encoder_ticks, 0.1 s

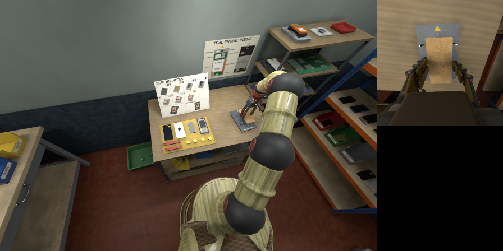R joints 29 46 19 69 -1 45 -41, 653 -348 87, 0 -1 -100, 21 -98 1, 69. Torso joints 289. Base. Camera 49 179 967, 53 -6 -85, -11 -99 0
2378,2572,2268,2835,2038,2556,1586,69,289,0,0,2048

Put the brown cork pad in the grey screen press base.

2377,2585,2272,2829,2038,2547,1588,64,288,0,0,2048
